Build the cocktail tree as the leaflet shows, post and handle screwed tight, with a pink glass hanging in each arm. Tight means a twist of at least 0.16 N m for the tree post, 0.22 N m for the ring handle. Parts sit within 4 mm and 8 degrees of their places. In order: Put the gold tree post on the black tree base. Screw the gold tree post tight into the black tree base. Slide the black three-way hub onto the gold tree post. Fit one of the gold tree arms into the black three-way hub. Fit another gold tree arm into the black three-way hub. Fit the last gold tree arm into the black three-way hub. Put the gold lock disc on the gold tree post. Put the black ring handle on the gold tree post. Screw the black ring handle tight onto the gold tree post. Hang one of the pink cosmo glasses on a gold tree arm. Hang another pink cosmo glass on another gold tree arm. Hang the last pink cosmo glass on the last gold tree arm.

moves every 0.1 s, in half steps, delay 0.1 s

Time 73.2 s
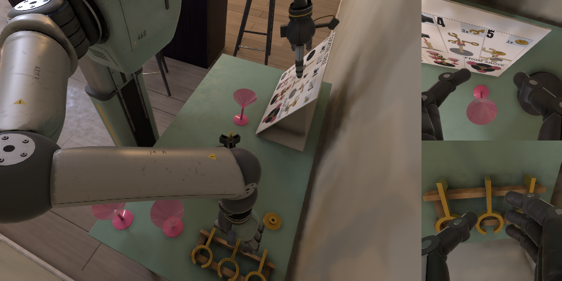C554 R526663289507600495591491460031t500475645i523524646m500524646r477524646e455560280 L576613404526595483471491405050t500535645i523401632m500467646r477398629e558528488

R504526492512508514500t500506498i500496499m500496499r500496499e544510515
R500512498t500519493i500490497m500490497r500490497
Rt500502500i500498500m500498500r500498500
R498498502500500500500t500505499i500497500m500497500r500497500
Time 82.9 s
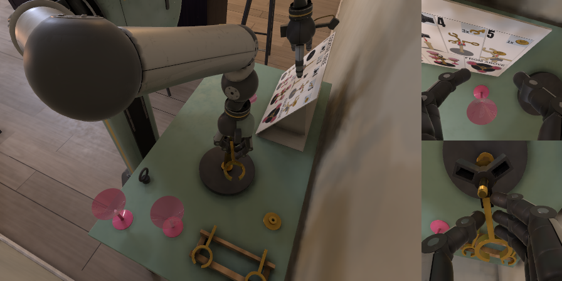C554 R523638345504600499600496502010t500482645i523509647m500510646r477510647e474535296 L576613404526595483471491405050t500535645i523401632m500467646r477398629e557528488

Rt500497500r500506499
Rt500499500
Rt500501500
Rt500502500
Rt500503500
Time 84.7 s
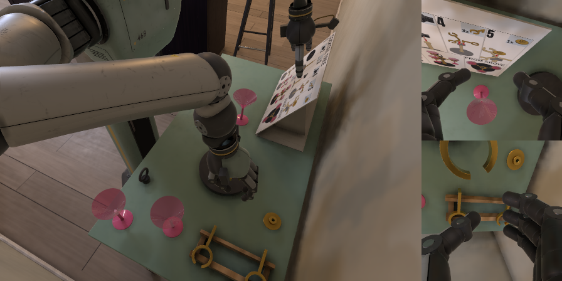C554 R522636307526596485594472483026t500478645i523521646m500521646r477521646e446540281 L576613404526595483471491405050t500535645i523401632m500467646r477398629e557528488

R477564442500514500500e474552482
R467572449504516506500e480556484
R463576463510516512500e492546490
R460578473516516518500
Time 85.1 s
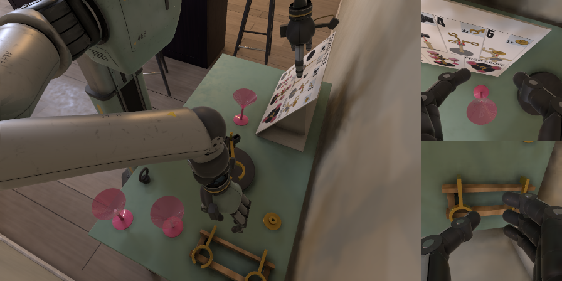C554 R516651295519597486593477471026t500478645i523521646m500521646r477521646e441550278 L576613404526595483471491405050t500535645i523401632m500467646r477398629e557528488

R464570487518514522500
R474560500518514522500e526542500
R484546508516512516500
R490530508510510512500
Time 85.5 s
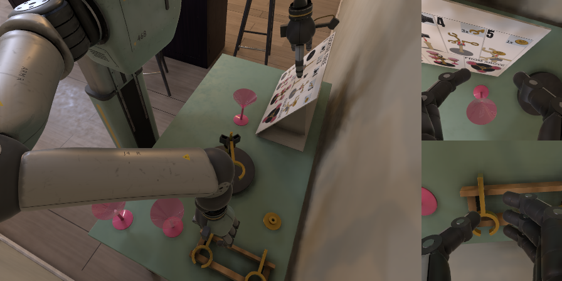C554 R510665294503600498591496460026t500478645i523521646m500521646r477521646e445558278 L576613404526595483471491405050t500535645i523401632m500467646r477398629e557528488

R494514506
R498502504502500502500
hold
hold
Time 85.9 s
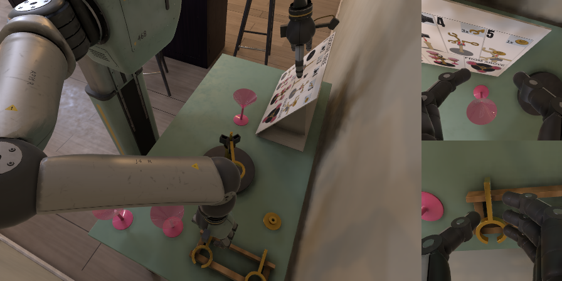C554 R509667295500600500591500458026t500478645i523521646m500521646r477521646e447560278 L576613404526595483471491405050t500535645i523401632m500467646r477398629e557528488

R496516502
R496534504500502500500
R496540504
R498538502t500502500i500499500m500499500r500499500
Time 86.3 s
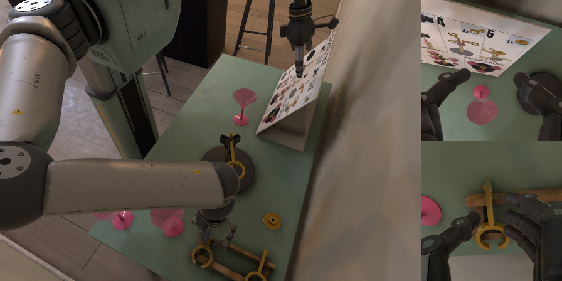C554 R509673295500600500590500457026t500478645i523521646m500521646r477521646e448563278 L576613404526595483471491405050t500535645i523401632m500467646r477398629e557528488

R498532502t500505500i500496500m500495500r500495500
R498520502
R498510502t500505500i500496500m500495500r500495500
Rt500505500i500496500m500496500r500495500
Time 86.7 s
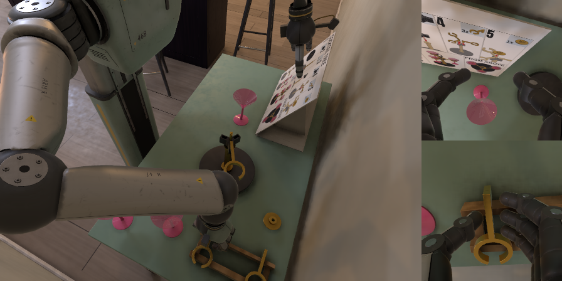C554 R509678295500600500590500457018t500481645i523517646m500517646r477516646e449565279 L576613404526595483471491405050t500535645i523401632m500467646r477398629e557528488

Rt500505500i500496500m500495500r500495500
Rt500505500i500496500r500495500
Rt500505500i500496500m500495500r500495500
R500504500498500498500t500505500i500496500m500495500r500495500
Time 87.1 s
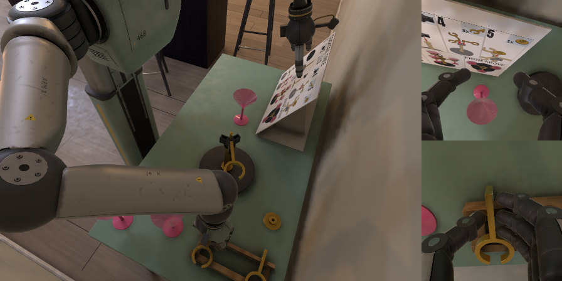C554 R508678296499600501590501457010t500484645i523513646m500512646r477511647e449565279 L576613404526595483471491405050t500535645i523401632m500467646r477398629e557528488

Rt500505500i500496500r500495500
Rt500506500i500496500m500495500r500495500
Rt500501500i500496500m500499500r500500499
Rt500504498i500499499m500498499r500497499
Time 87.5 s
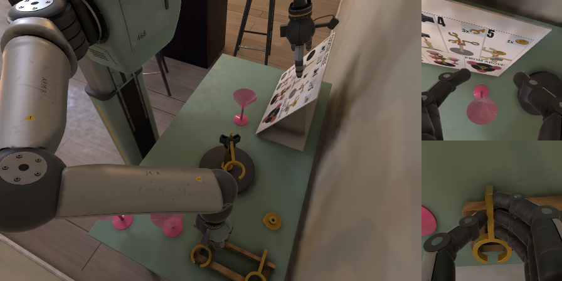C554 R509678296500600500590500457005t500486646i523510647m500509647r477508647e449565279 L576613404526595483471491405050t500535645i523401632m500467646r477398629e557528488

Rt500511495i500496498m500495497r500494497
Rt500518491i500493496m500491496r500490496
R500502500t500520490i500492496m500491496r500490495
R500492500
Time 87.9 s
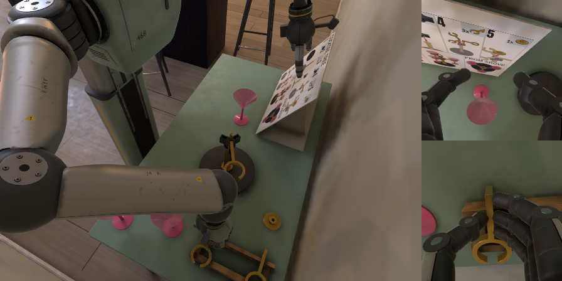C554 R509678296500600500590500457003t500487644i523509646m500508646r477507646e449565279 L576613404526595483471491405050t500535645i523401632m500467646r477398629e557528488

R500478500i500492497r500491496
R500456502500498500500t500518492m500491496
R500438504500494500500r500490496e492466498
R502424504500484500500e494456500
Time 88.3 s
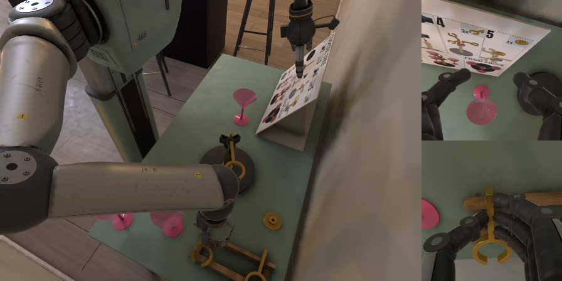C554 R509670295501600500591499459003t500488644i523510646m500508646r477507646e447561278 L576613404526595484471491405050t500535645i523401632m500467646r477398629e557528488

R506416506500474500500
R512412508500462500500
R516412510500450502500
R520414516500440502500
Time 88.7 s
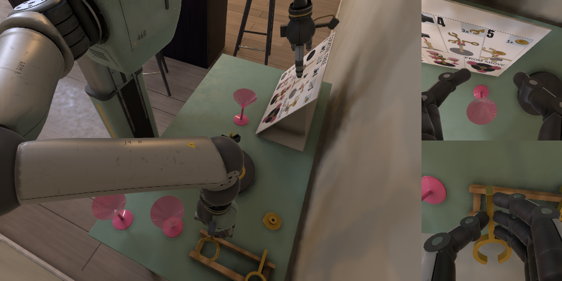C554 R511651297501600500599499486003t500488644i523510646m500508646r477507647e445552278 L576613404526595483471491405050t500535645i523401632m500467646r477398629e557528488

R524418520500436500500e520452514
R530420527500434500500e530438523
R535422535500432500500e539430531
R539432541500434502500e547444533
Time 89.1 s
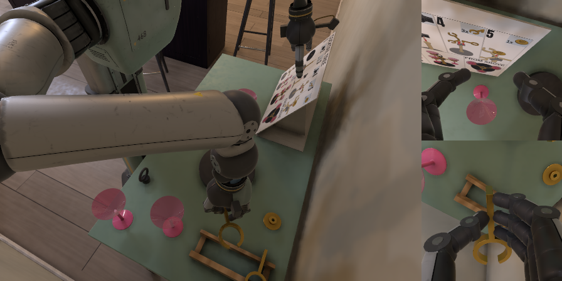C554 R518634302501600500593499535003t500488644i523510646m500508646r477507647e450539283 L576613404526595484471491405050t500535645i523401632m500467646r477398629e557528488

R541440549500434502500e549456533
R545450559500434500500e551464535
R545460565500434500500e555468539
R541470573500432500500e557474541
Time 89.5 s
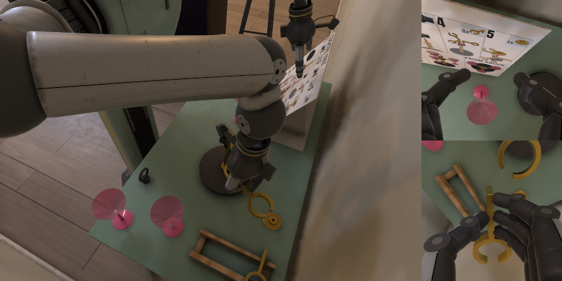C554 R526624312500600500570500572003t500488644i523510646m500508646r477507647e458532288 L576613404526595484471491405050t500535645i523401632m500467646r477398629e557528488

R537480579500434500500e553476541
R529488583500434500500e553482543
R523494584502434500500e549484543
R514500586502434498500i500490496m500490496
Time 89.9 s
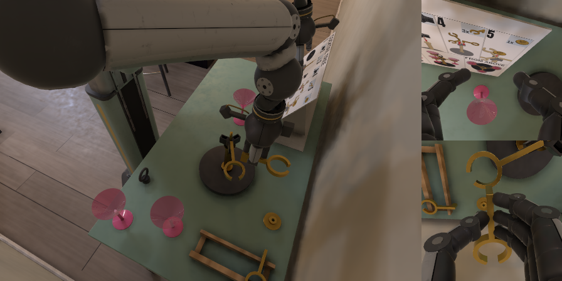C554 R535621332500600500520500598003t500488644i523510646m500508646r477507647e471525299 L576613404526595483471491405050t500535645i523401632m500467646r477398629e557528488

R508504588500432498500
R498508586500436500500
R493510584500438500500
R487514576502444500500
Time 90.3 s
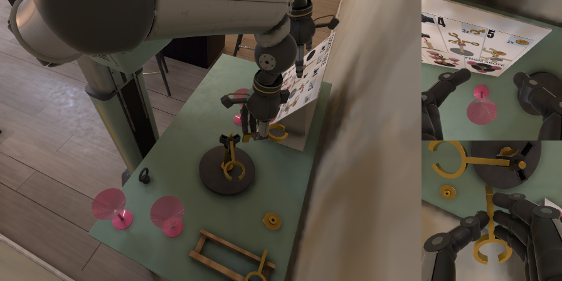C554 R535622351500600500471501596003t500488644i523509646m500508646r477508647e480523308 L576613404526595483471491405050t500535645i523401632m500467646r477398629e557528488

R485514562502454500500
R485512544500466500500
R488508526500478500500
R492504512
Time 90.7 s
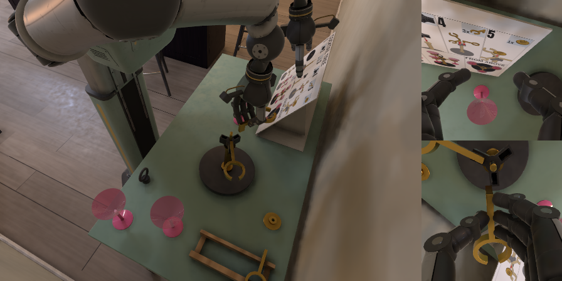C554 R533625361500600500446500584003t500488644i523509646m500508646r477508647e484524313 L576613404526595483471491405050t500535645i523401632m500467646r477398629e557528488

hold
hold
hold
hold
R488512494510496500500
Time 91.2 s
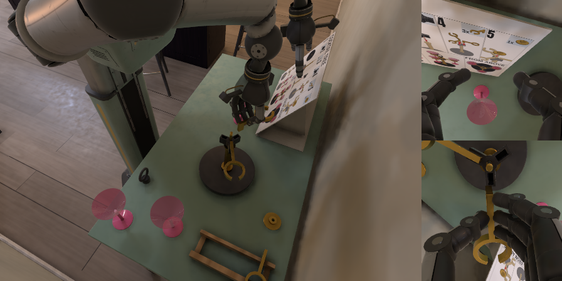C554 R533626362500600500445500584003t500488644i523509646m500508646r477508647e484524313 L576613404526595483471491405050t500535645i523401632m500467646r477398629e557528488

R482524488516494502500
R484528488512496502500
R490522494506498502500
R496512500502500500500
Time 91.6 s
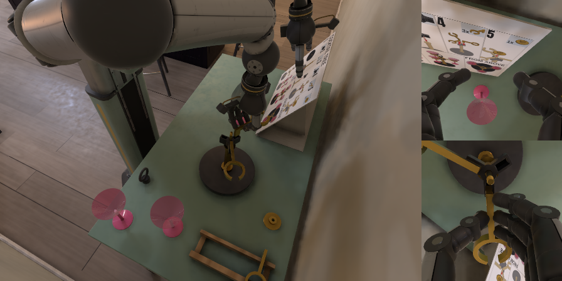C554 R530631360498600508443492582003t500488644i523509646m500508646r477508647e482528307 L576613404526595483471491405050t500535645i523401632m500467646r477398629e557528488

hold
hold
hold
R496498500
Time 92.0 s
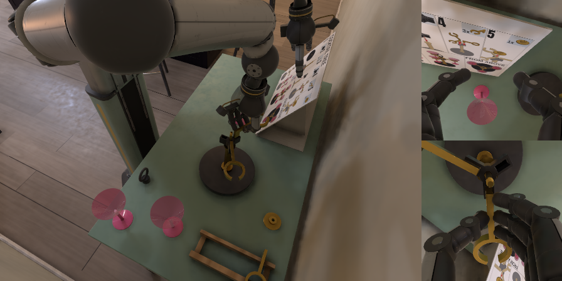C554 R530632360498600508443492582003t500488644i523509646m500508646r477508647e482529306 L576613404526595483471491405050t500535645i523401632m500467646r477398629e557528488

hold
R496498500
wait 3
R498500498
R498502498500500502500
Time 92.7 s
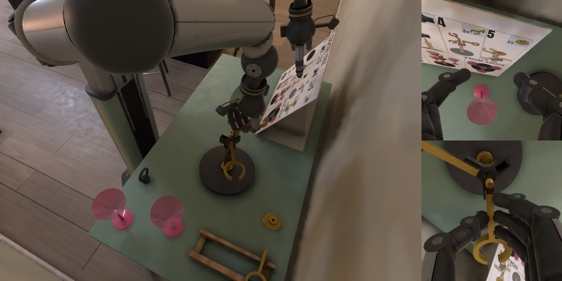C554 R530632360498600508443492582003t500488644i523509646m500508646r477508647e482529306 L576613404526595483471491405050t500535645i523401632m500467646r477398629e557528488

R498504500
R498504500
R498504500
R498504500
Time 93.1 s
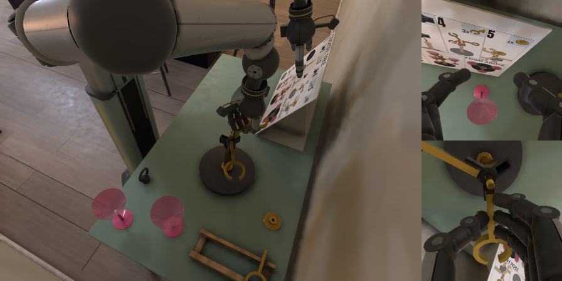C554 R530633360497600508443492582003t500488644i523509646m500508646r477508647e483530306 L576613404526595483471491405050t500535645i523401632m500467646r477398629e557528488

R496506500
R496506500
R496510498
R496512498t500516492r500488494
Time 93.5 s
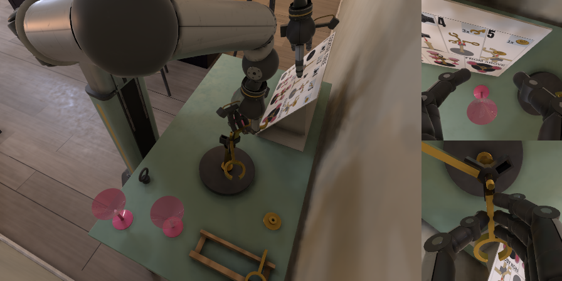C554 R530634360497600508443492582002t500488644i523509646m500508646r477508647e483531307 L576613404526595483471491405050t500535645i523401632m500467646r477398629e557528488

R496496498
hold
hold
hold
